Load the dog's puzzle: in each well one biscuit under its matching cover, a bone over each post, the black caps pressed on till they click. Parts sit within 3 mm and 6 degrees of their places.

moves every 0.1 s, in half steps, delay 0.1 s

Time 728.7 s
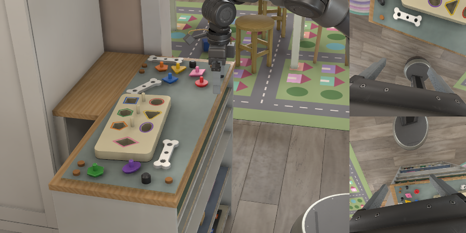C530 R590668728500600500481500402110e640585774 L525691624500600500519500598110e576613587

hold
B500500505
B500500516
B500500533
L501500496 B500500549
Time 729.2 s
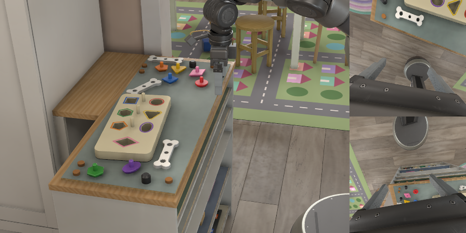C530 R588668727500600500484500401110e638585774 L526690620500600500516500599110e577613586

R499500494 B500500563
L503500493 B500500571
B500500574
B500500572
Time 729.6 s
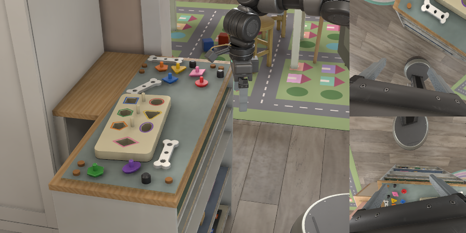C530 R581668710500600500502500400110e623585766 L540691594500600500499500600110e594613571

B500500568
B500500558
B500500546
L498500502 B500500530
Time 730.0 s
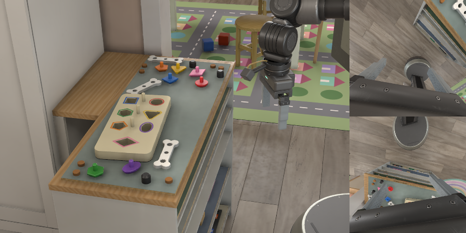C530 R577668693500600500520500402110e607585755 L558690571500600500480500598110e616613558

B501500514
R499500506 L497500505 B506500507
L497500505 B515500511
B527501522
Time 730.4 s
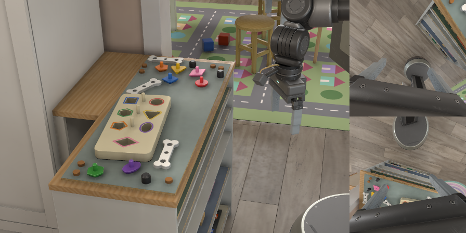C530 R576668689500600500524500403110e602585751 L561690566500600500476500597110e623613555

R495502495 L495504495 B539501531
R494502491 B550502539
L497504495 B558502545
B564503551
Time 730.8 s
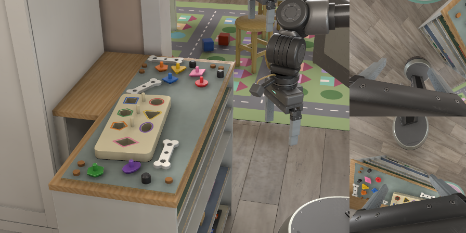C530 R559668675500600500534500406110e583585742 L556690551500600500467500594110e619613547

B568503553
B570504556
B570504556
B568503554
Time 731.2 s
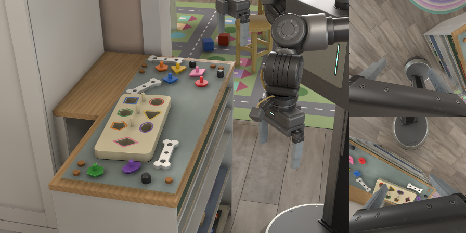C530 R534668648500600500548500412110e549585719 L551690526500600500453500588110e614613532

B565503549
B560503547
B551502541
B542502532
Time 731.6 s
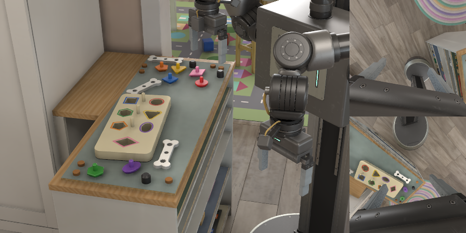C530 R515668621500600500560500420110e519585692 L549691502500600500441500580110e611613517

B530501524
B519501516
L501496506
hold
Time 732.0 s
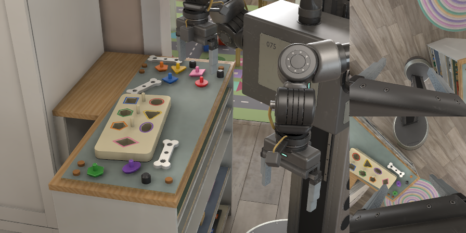C530 R509668608500600500565500424110e505585676 L549691492500600500436500577110e610613509

hold
hold
hold
hold
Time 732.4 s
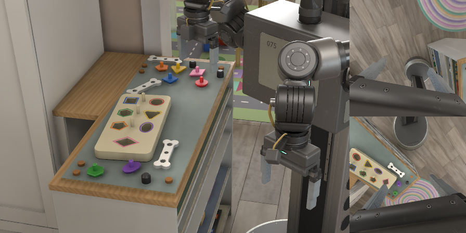C530 R509668609500600500564500424110e505585676 L549690493500600500436500577110e610613509

hold
hold
hold
hold
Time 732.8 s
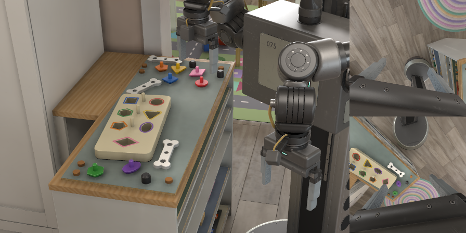C530 R509668609500600500565500424110e505585676 L550691492500600500436500577110e610613509

R500500500
R497504497500504500460
R482516485500518500460e471516478
R468532474500532500460e456526460
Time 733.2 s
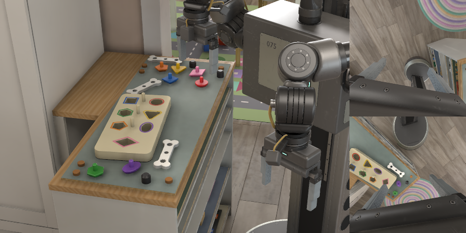C530 R509669608500600500563500423110e505585676 L550691492500600500436500577110e610613509

R462548467500542500460
R463556469500544500460
R469560472500544500460
R472560477500544500466
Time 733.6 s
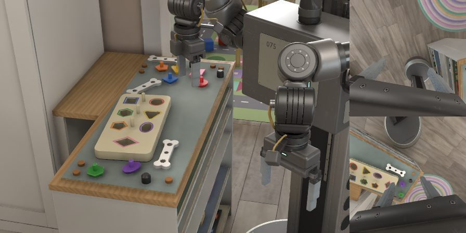C530 R502678602500600500540500408058e497590668 L549691492500600500436500577110e610613509

R475562479500544500500
R473564479498544502500
R474566477498544502500
R477566478500544500500
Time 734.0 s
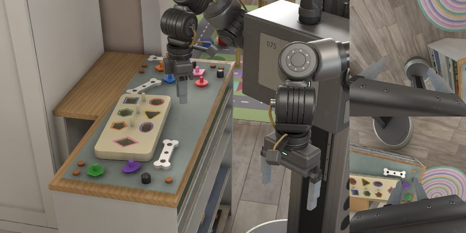C530 R497690598500600500512500401031e490596660 L549691492500600500436500577110e610613509

R480564482500544500500
R478566484500542500500e474536465
R480566484498542500500
R480568484498544500500
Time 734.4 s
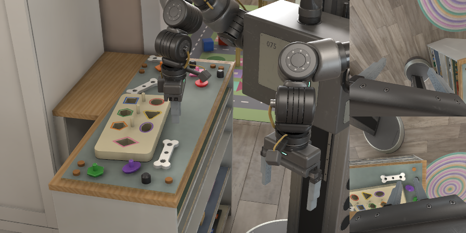C530 R492703594500600501483501402031e484604652 L550691492500600500436500577110e610613509

R482568485500544500500
R482568485500544500500
R485568487500542500500
R487570487498544500500
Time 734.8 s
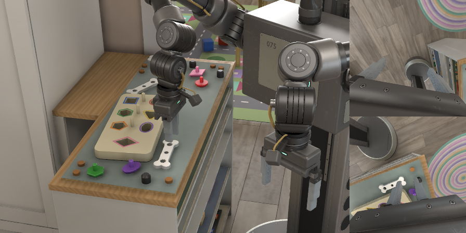C530 R489716591500600500455500411031e478612646 L549691492500600500436500577110e610613509

R488570490500544502500e464566475
R488570490500544502500
R490570492500542500500
R492568493498540500500
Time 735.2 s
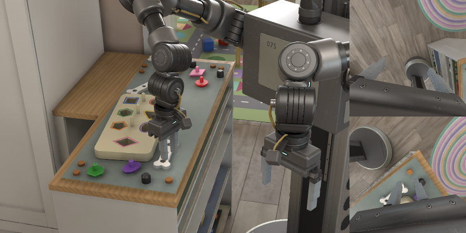C530 R487730589500600501431500428031e472625640 L550691492500600500436500577110e610613509

R495558495498532500500
R495544497500524500500
R498524498500512500500
hold
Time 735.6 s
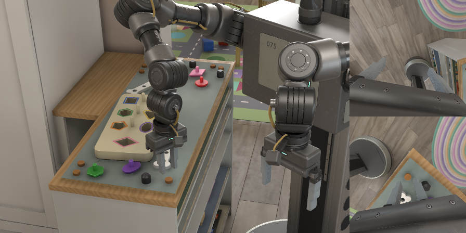C530 R485740588500600500418501443031e469634637 L550691492500600500436500577110e610613509

hold
hold
hold
R500524500
R500546498
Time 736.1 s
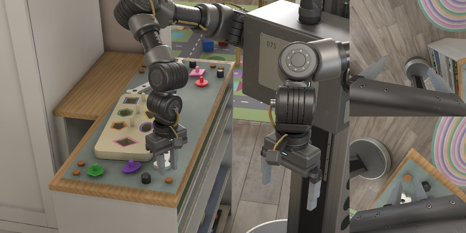C530 R485740588500600500417500444031e468635636 L550691492500600500436500577110e610613509

R500550500
R500532498
R500516500
hold
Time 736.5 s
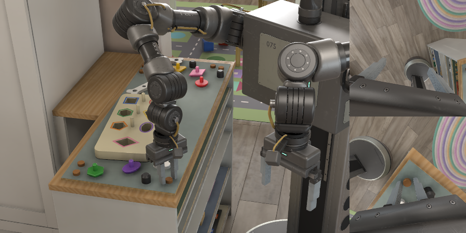C530 R485748588500600500417500444031e467641634 L549691492500600500436500577110e610613509

hold
hold
R500498500500500500486
hold
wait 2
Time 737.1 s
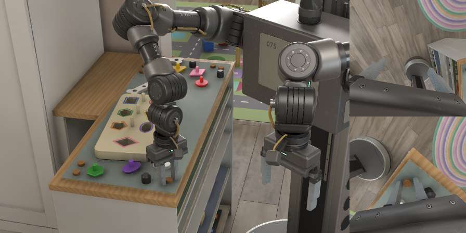C530 R485749588500600500417500444027e467641634 L550691492500600500436500577110e610613509

hold
hold
R500480500
R498458509500502500500
R489444541500516500500
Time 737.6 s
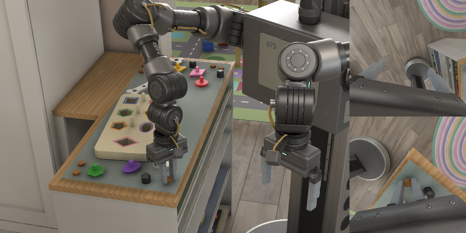C530 R485747588500600500417500444021e467641634 L549691492500600500436500577110e610613509

R479446582500532500500e476454585
R472458613500542500500e461474613
R468470624500544500500e456494626
R468482624500544500500
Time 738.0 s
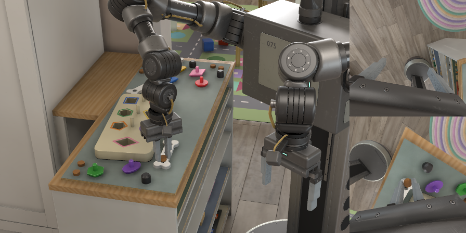C530 R481737604500600500408500462021e463633648 L550691492500600500436500577110e610613509

R468486624502546500500e466516634
R470492623502546500500e473526637
R470496623502544500500
R468504624500544500500
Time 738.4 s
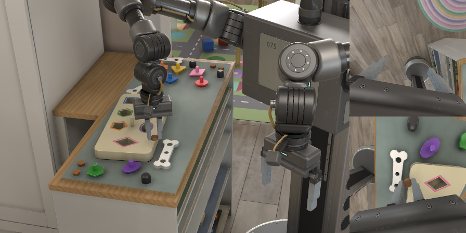C530 R475735627500600500400500491021e456636675 L550691492500600500436500577110e610613509

R469510619500542500500
R475516602502534500500
R480520578502524500500
R491526541502512502500
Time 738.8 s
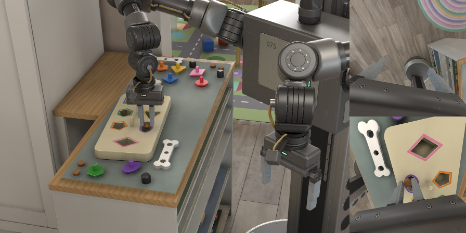C530 R470737649500600499401500517021e456642701 L549690492500600500436500577110e610613509

R497530515e495514507
R500522500e494508491
R500510498500500500500e498502498
hold
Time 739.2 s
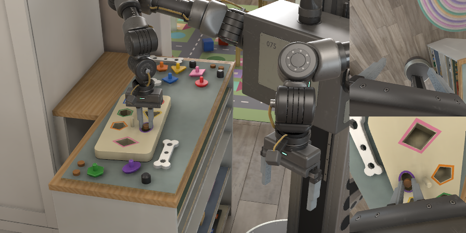C530 R469742652500600500402500520021e456646705 L549691492500600500436500577110e610613509

hold
hold
R500500498500500500510
hold
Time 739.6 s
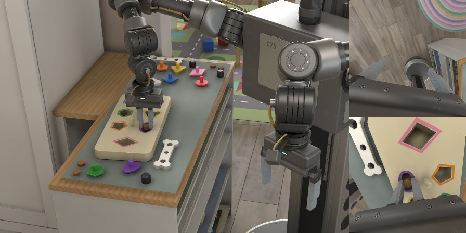C530 R469742652500600500402500520021e456646705 L549691492500600500436500577110e610613509

R500500500
hold
hold
hold
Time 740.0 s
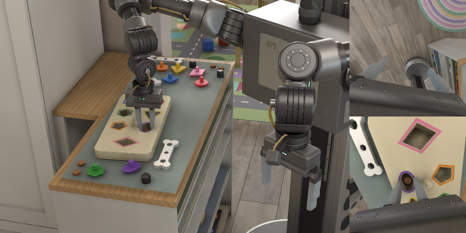C530 R469742652500600500402500520031e456646705 L549691492500600500436500577110e610613509

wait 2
R500482500
R500460498500502500500
R492426492500512500500
R482406483500522500500
R461402464500528500500e520438487
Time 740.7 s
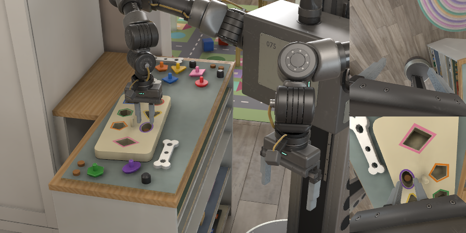C530 R468735652500600500403500522031e457643707 L549691492500600500436500577110e610613509

R445420447500530500500
R427444430502530500500
R419468422500530500500
R412486417500530500500
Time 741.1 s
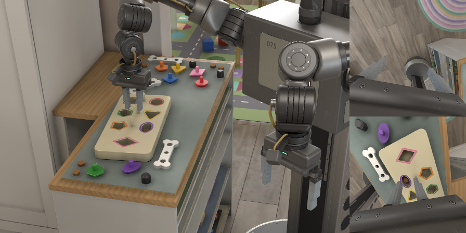C530 R459719643500600500409500541031e460633701 L550690492500600500436500577110e610613509

R412496417500530500500e490494408
R412500417500530502500e493498401
R412502417500530502500e496504398
R412502417500530502500e499514392
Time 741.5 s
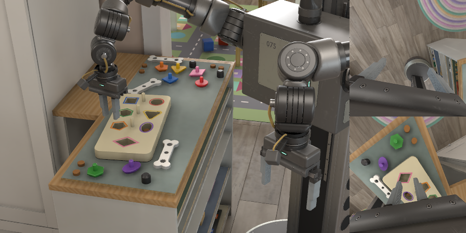C530 R442717627501600500419500558031e458631684 L549690492500600500436500577110e610613509

R412506417500530502500e503520385
R417524422498530502500e505532384
R425550430498530502500e503556391
R441580447500530502500e499574412
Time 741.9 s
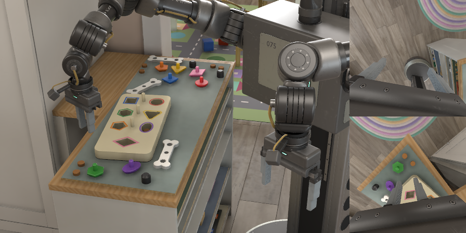C530 R426718611501600500432500573031e458635662 L549691492500600500436500577110e610613509

R460600466500530502500
R478598484500524502500
R491580496498516502500
R498546500498508500500
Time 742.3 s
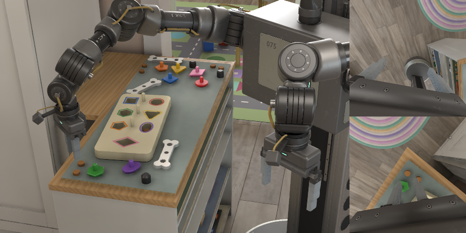C530 R417734603500600500447500585031e458649648 L549691492500600500436500577110e610613509

hold
hold
hold
hold
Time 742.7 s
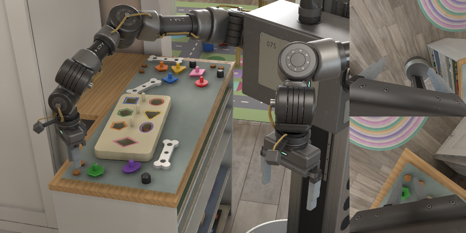C530 R417740603500600499450501587031e457653648 L549691492500600500436500577110e610613509

R500524502
R500546502502500502500
R500550502
R498534498e496530499
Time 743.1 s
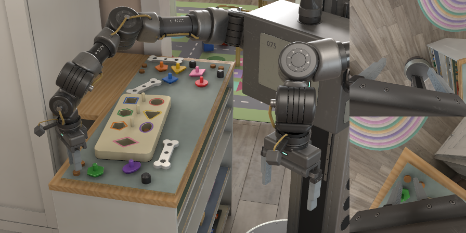C530 R417744603500600500450500587031e456656648 L550691492500600500436500577110e610613509

R500516500
hold
hold
hold
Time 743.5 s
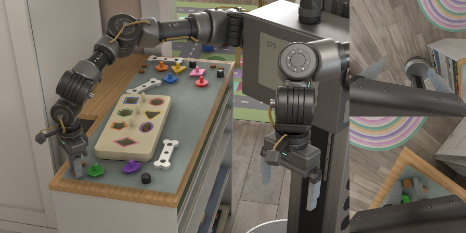C530 R417749603500600501450499587031e456660647 L549691492500600500436500577110e610613509

hold
R500500500500500500486
hold
hold
hold
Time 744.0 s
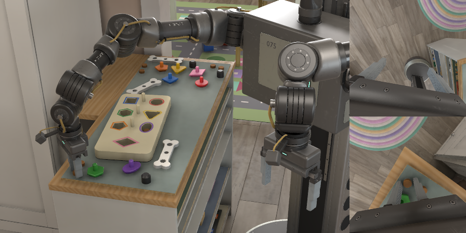C530 R417749603500600501450499587024e456660647 L549691492500600500436500577110e610613509

hold
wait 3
R500478500
R503454503
R522430518
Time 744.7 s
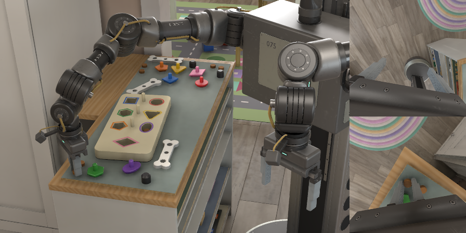C530 R417747603500600501450499587021e456659647 L549691492500600500436500577110e610613509

R547426537
R568438557
R581460568500500498500
R590486572
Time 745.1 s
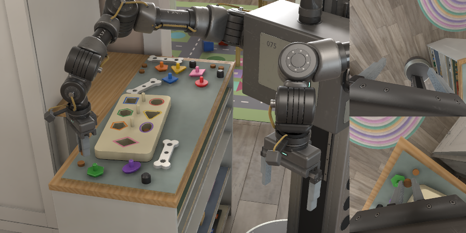C530 R426734610499600500450499587021e454649660 L550691492500600500436500577110e610613509

R592500572e495482597
R592514572e501482586
R589520570e502492573
R577526563e500506564
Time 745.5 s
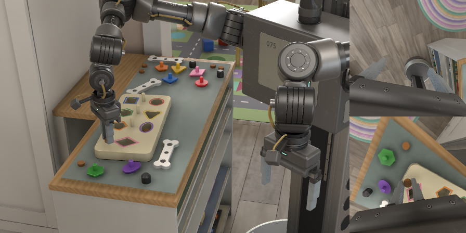C530 R443734624499600500450500587021e453645679 L549691492500600500436500577110e610613509

R557526547
R533530528
R514532509
R504524501
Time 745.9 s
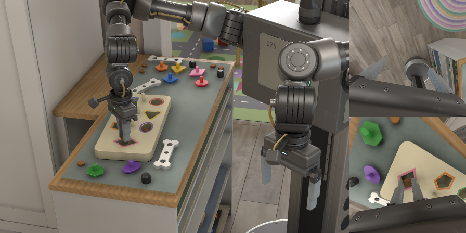C530 R453739632500600500450500587021e453647688 L550690492500600500436500577110e610613509

hold
hold
hold
hold
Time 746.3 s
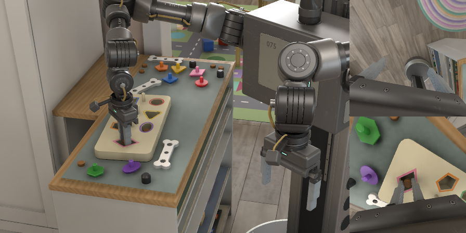C530 R453742632500600500450500587021e452648688 L549691492500600500436500577110e610613509

R500500500500500500510
hold
hold
hold
hold
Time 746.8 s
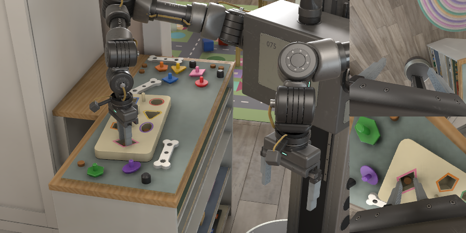C530 R453742632500600500450500587031e452649688 L549691492500600500436500577110e610613509

hold
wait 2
R500482500
R493466497
R463464480500496500500
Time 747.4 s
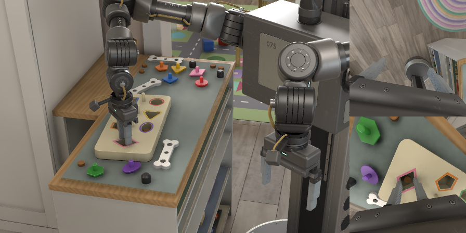C530 R453740632500600500450500587031e452648688 L549691492500600500436500577110e610613509

R428476463500490500500
R405492449500488500500
R399502449500486500500e501496430
R399510449500486500500
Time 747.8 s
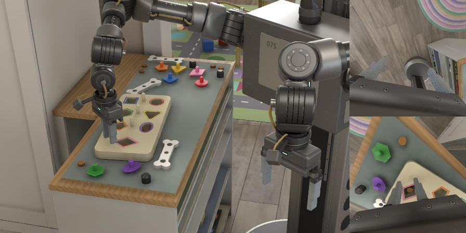C530 R440736625500600500445500584031e453646682 L550691492500600500436500577110e610613509

R401514450500488502500
R417520459498490502500
R438522469498492502500
R466518483
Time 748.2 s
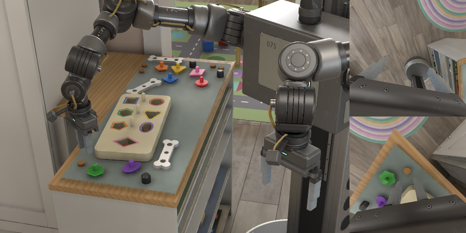C530 R422739616501600500439500579031e453648667 L550691492500600500436500577110e610613509

R486508493
hold
hold
hold
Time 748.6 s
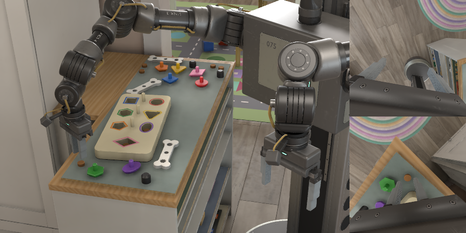C530 R419740614500600500438500578031e453650662 L550691492500600500436500577110e610613509

R500524500
R500546500
R500550502
R498534500
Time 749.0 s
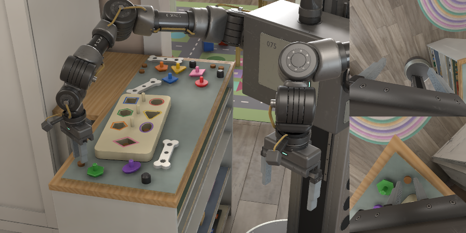C530 R420746614500600500438500578031e453653662 L550691492500600500436500577110e610613509

hold
hold
R502500500
hold
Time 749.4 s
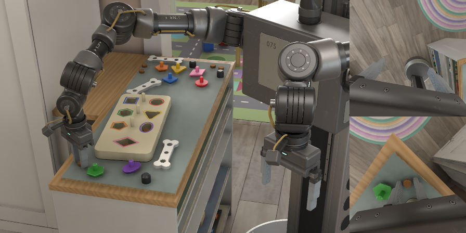C530 R419749614500600500438500578031e453655661 L550691492500600500436500577110e610613509

hold
R500498500500500500486
hold
R500498500
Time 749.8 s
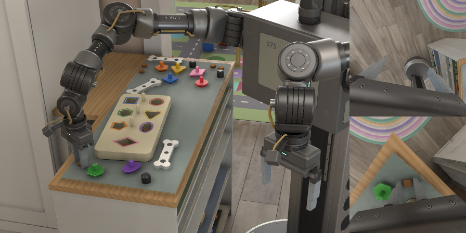C530 R419749614500600500438500578022e452656662 L549691492500600500436500577110e610613509

hold
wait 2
R500478502
R503456505
R519432529
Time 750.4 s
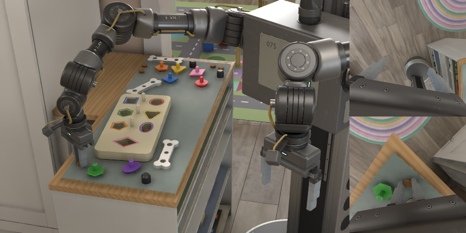C530 R419748614500600500438500578021e453655662 L549691492500600500436500577110e610613509

R540430559
R553440584
R563460599
R566482604
